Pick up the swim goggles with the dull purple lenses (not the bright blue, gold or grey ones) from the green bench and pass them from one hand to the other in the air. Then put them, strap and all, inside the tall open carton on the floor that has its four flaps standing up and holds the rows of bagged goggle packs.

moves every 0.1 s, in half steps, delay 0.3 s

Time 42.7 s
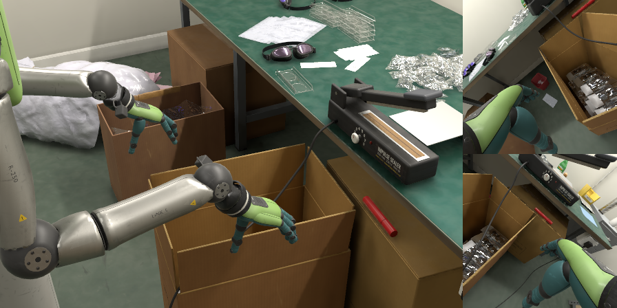C535 R511714478500600500592500538096t515488623i521606624m504606625r487607622l472604602e418663422 L444718578501600500408501461096t515512623i521394624m504394625r487393622l472396602e337658569

hold
Lt505497501i501496499m500499500
Lt529479502i504484493m500489498r499496499
Lt553446491i509470481m501475493r497484493l495495497
Lt551417470i511465473m501462484r494474487l489491494
Lt529424464i509475478m502466481r492469480l486485486
Lt503450472m501476482r493478483l486487486
Lt494478486i502494492m501487487r495485484l489491489
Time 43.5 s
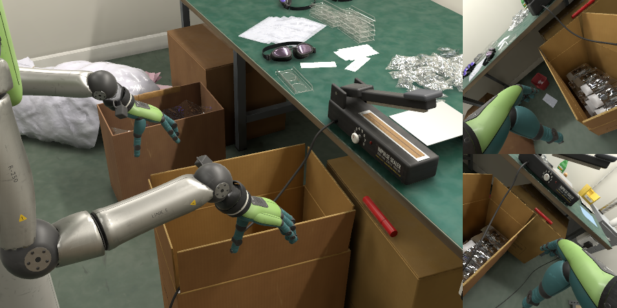C535 R511714478500600500592500538096t515488623i521606624m504606625r487607622l472604602e418663422 L444718578501600500408501461096t543493625i525381618m504383624r486388620l471395602e337658569

Lt494490495m500493492
Lt497495497i501498497m500498497r499496495l496497496
L503496505i500503504m500506506r500503503l500503503
L510488512498498500500i499509509m500512512r501509509l501506506
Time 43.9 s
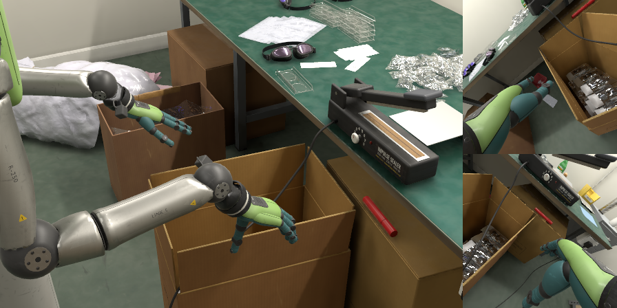C535 R511714478500600500593500538096t515488623i521606624m504606625r487607622l472604602e418663422 L444718578501600500408501461051t572417589i534356596m506346602r478357600l455381589e337658569

L522476526498496500500i500498497m500502502r500497496l499497497
L536462540496494497500t498499500i500499499m500506507r500498497l499498497
L548450553494492497500t496497499i500501500m500511510r500501500l500500499
L555442562494490497500t495497499i499506505m500516513r501507506l501504504
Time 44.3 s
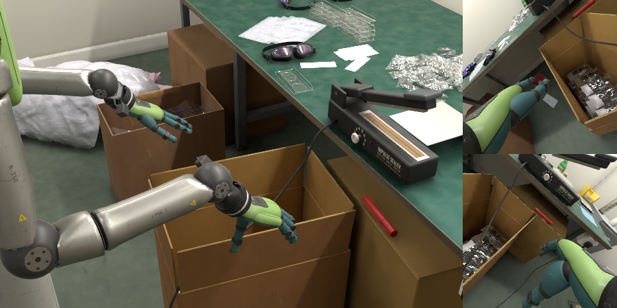C535 R511714478500600500593500538096t515488623i521606624m504606625r487607622l472604602e418663422 L445717579501600499408500460043t569412586i534360600m506349605r478361604l453383591e337658570

L558438564494488497500t495497498i499506505m500512509r501505504
L560438567494488497500t496497498i499510508m500512507r500502501l501501500
L562442569494490497500t505503501i500500501m500490493r499495495l500498497
L563446569493490495500t506504502i500498499m500488491r499494494
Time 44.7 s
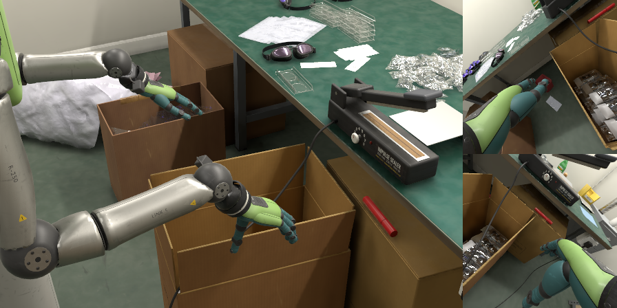C535 R511714478500600500593500538096t515488623i521606624m504606625r487607622l472604602e418663422 L455706590503600496411501455033t565410586i533363604m506361616r479365608l453386593e346658577

L567452574493488495500r499494494l499497497
L566460576495488495500l499497497
L568474576494488497500r500496496l499497497
L570484577492486497500
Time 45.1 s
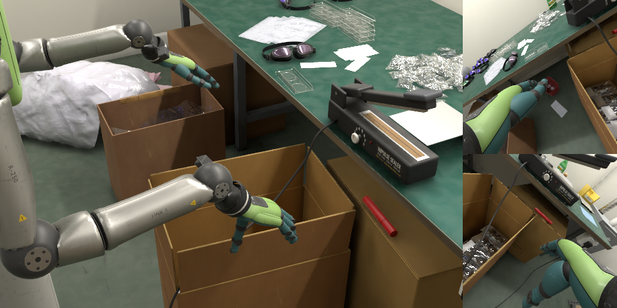C535 R511714478500600500593500538096t515488623i521606624m504606625r487607622l472604602e418663422 L468694605506599492415501448033t567411586i533366607m506359614r479368610l454388595e360656584

L572494579493486495500
L570504579495488495500
L568510576495488495500
L570512577495486495500
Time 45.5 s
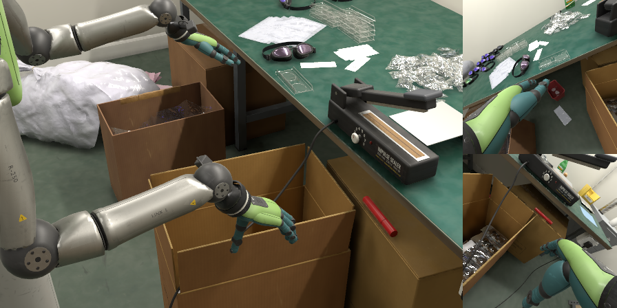C535 R511714478500600500593500538096t515488623i521606624m504606625r487607622l472604602e418663422 L483687621509599486420499440037t568412586i533365606m506355611r479367610l454387594e378651590

L562514569495488495500
L548512555497490495500
L536510542
L524506526500496498500
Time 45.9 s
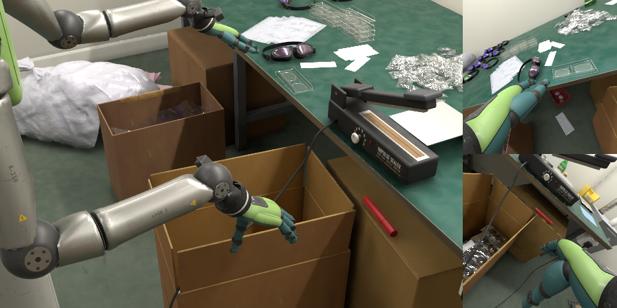C535 R511714478500600500593500538096t515488623i521606624m504606625r487607622l472604602e418663422 L499689639514597482426498433037t568412586i533365606m506355611r479367609l454387594e398641593

L510504512
L503502505
hold
hold
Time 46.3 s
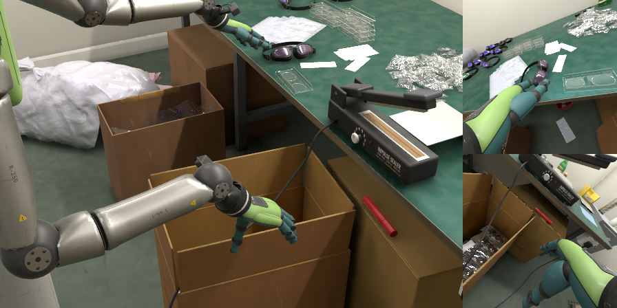C535 R511714478500600500593500538096t515488623i521606624m504606625r487607622l472604602e418663422 L507690648517596480430498429037t568412586i533365606m506355611r479367609l454387594e412629595

hold
hold
hold
hold
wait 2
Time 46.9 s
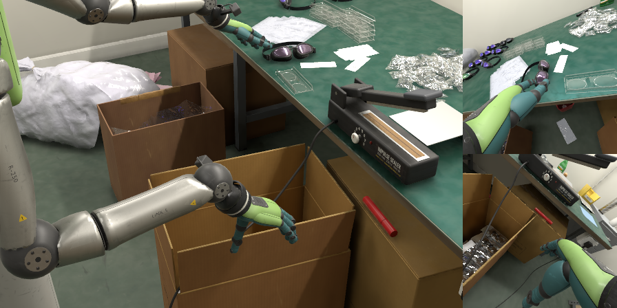C535 R511714478500600500592500538096t515488623i521606624m504606625r487607622l472604602e418663422 L508691648517597481430498429037t568412586i533365606m506355611r479367609l454387594e413628595

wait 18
L500502500502500500500
L499504504504502503500
L499506506506502503500
L501506508508502503500
L499508506507504505500
L501508508508504503500
L499508508508504503500
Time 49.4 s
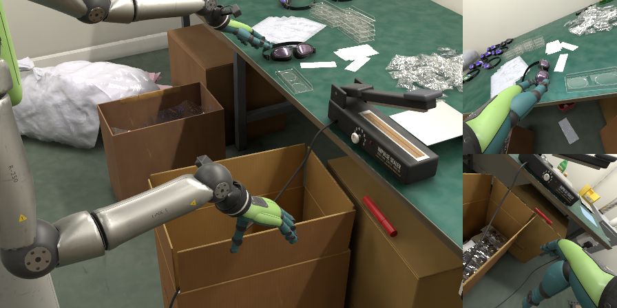C535 R511714478500600500593500538096t515488623i521606624m504606625r487607622l472604602e418663422 L508691649516597483429499429037t568412586i533365606m506355611r479367609l454387594e413627595

L499506508508504503500
L501506508508504503500
L501508506507502505500
L501506508508502503500
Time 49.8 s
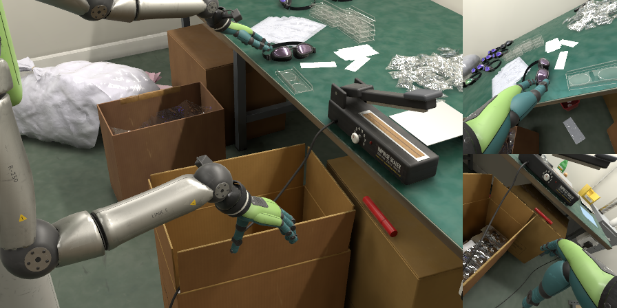C535 R511714478500600500592500538096t515488623i521606624m504606625r487607622l472604602e418663422 L507693651513598488427501431037t568412586i533365606m506355611r479367609l454387594e415625595

L499506508508504503500
L499508508510504504500
L501508506510504504500
L499508504506502503500
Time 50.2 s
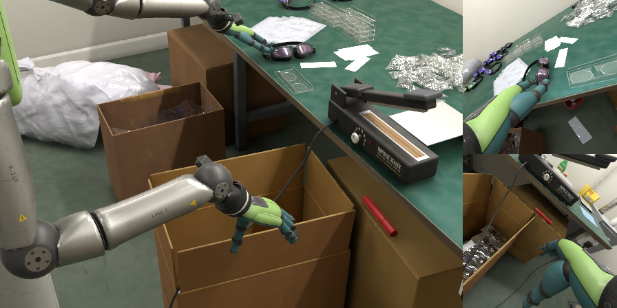C535 R511714478500600500593500538096t515488623i521606624m504606625r487607622l472604602e418663422 L508695653510599493426503433037t568412586i533365606m506355611r479367609l454387594e418622594

L500508502504502501500
L500510502505500497500
L500512500505498497500
L498514500505500497500
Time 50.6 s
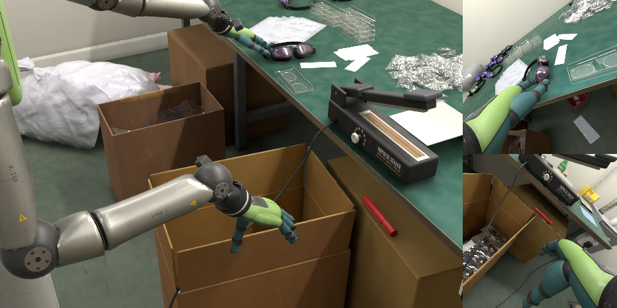C535 R511714478500600500593500538096t515488623i521606624m504606625r487607622l472604602e418663422 L507697655507600499424505435037t568412586i533365606m506355611r479367609l454387594e421619594

L502512500505500495500
L500512500503498494500
L502510498503498494500
L500512500505500495500
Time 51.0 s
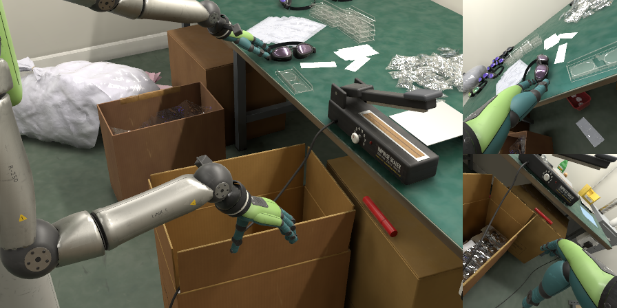C535 R511714478500600500592500538096t515488623i521606624m504606625r487607622l472604602e418663422 L507699655509600502424508435037t568412586i532365605m506355611r479367609l454387594e421620593

L500512498505500495500
L500512498505500495500
L500512500505500495500
L500514498505498495500
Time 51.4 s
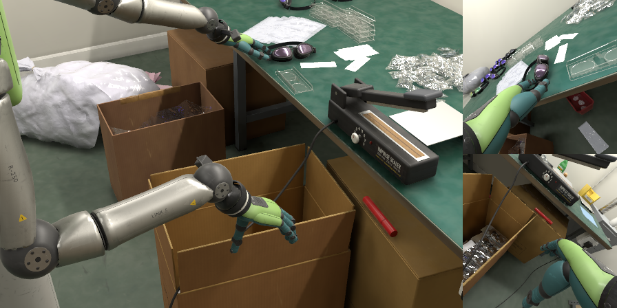C535 R511714478500600500593500538096t515488623i521606624m504606625r487607622l472604602e418663422 L508701655514599505425514435037t568412586i532365605m506355611r479367609l454387594e421621592

L498514498505498495500i501502501e491516494
L498510498r500499498
L498496500497502504500i501503502r499498497
Li501503502r499498496
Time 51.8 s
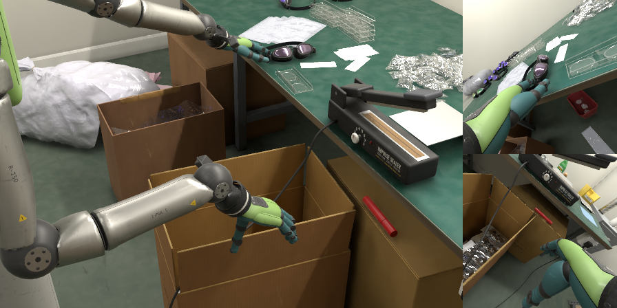C535 R511714478500600500592500538096t515488623i521606624m504606625r487607622l472604602e418663422 L508704655518598509427520435038t568412586i532363604m506355611r479366609l454387594e421622591

hold
Lr500497496
Li500501501r500498499
hold
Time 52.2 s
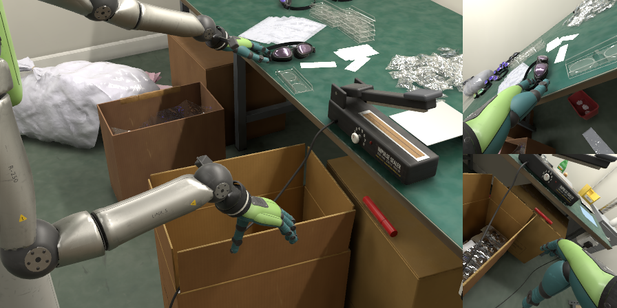C535 R511714478500600500593500538096t515488623i521606624m504606625r487607622l472604602e418663422 L508704655518598509426520435037t568412586i533365605m506355611r479366609l454387594e419625591

Lr500501501
L498494498497500508500
L492482497490502521500
L487472494485504528500
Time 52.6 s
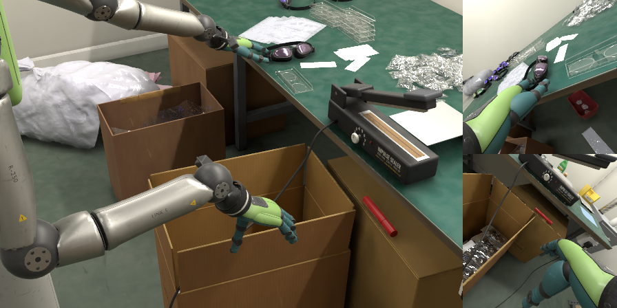C535 R511714478500600500593500538096t515488623i521606624m504606625r487607622l472604602e418663422 L508704655518598509426519435037t568412586i533366605m506355611r478363605l454387594e419625591

L480470488483504530500i500499500
L474470486483502532500
L470470483483502532500
L473470481483504530500
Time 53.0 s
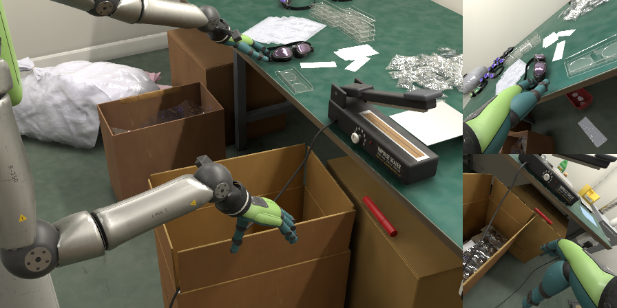C535 R511714478500600500593500538096t515488623i521606624m504606625r487607622l472604602e418663422 L506701654506600503424506435036t568412586i533366606m506355611r479364606l454386594e420622593

L473470481483504530500
L473474477485504530500e543428495
L471480477488504526500e525460496
L471488477490504523500e504494499
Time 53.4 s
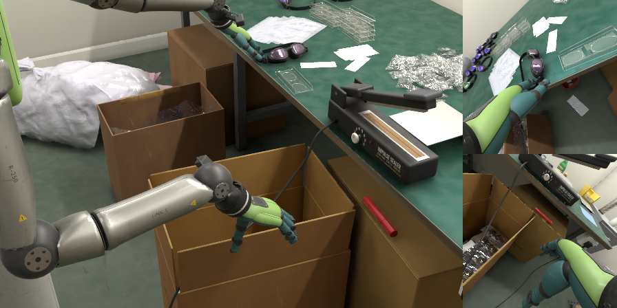C535 R511714478500600500592500538096t515488623i521606624m504606625r487607622l472604602e418663422 L499694650483598490424481438037t568412586i533365605m506355611r479364606l454386594e421617595

L471498477491504519500e498506498
L476498476491502517500e503502496
L477494478491500517500e502498498
L483490483492500513500e500502500
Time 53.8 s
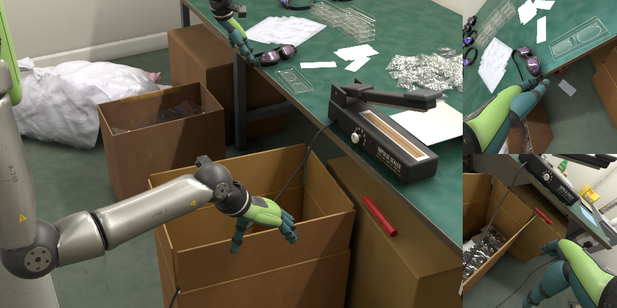C535 R511714478500600500592500538096t515488623i521606624m504606625r487607622l472604602e418663422 L492690645464592482428461443037t568412586i533365605m506355611r479364606l454386594e427609594

L488494488495500507500e491512503
L491498494497500504500
hold
hold
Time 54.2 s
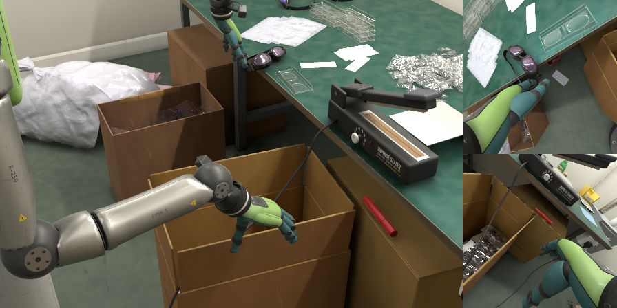C535 R511714478500600500593500538096t515488623i521606624m504606625r487607622l472604602e418663422 L488688640454586476433449446037t568412586i533365605m506355611r479364606l454386594e427609594

hold
hold
hold
L502496500
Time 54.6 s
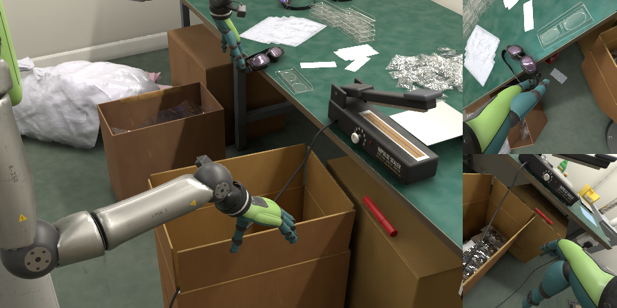C535 R511714478500600500593500538096t515488623i521606624m504606625r487607622l472604602e418663422 L486688639453585475433447447037t568412586i533365605m506355611r479364606l454386594e425612594

L504488501
L506478503
L507472505502504498500
L513464504507516493500
L520466503514528490500
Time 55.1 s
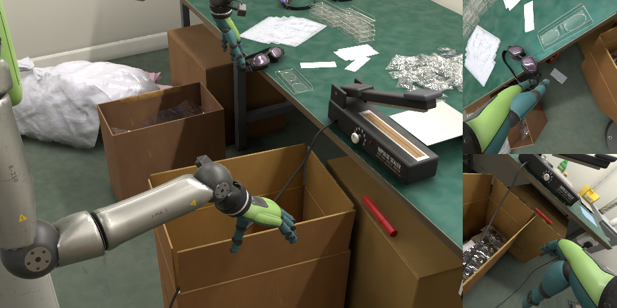C535 R511714478500600500593500538096t515488623i521606624m504606625r487607622l472604602e418663422 L487687639453585475433447447037t568412586i533365606m506355611r479364606l454386594e425612594

L524478502519540485500
L526488500523548482500
L525496498524550480500
L525498498524552478500
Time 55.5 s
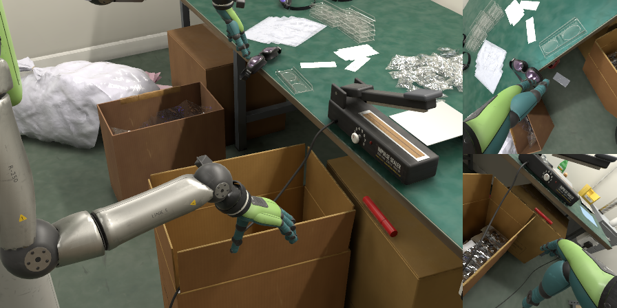C535 R511714478500600500592500538096t515488623i521606624m504606625r487607622l472604602e418663422 L490680641454588486425454452037t568412586i533365606m506355611r479364606l454386594e420617596

L524500500526552478500
L524502502526552478500
L526506500524552478500
L526508502524550480500
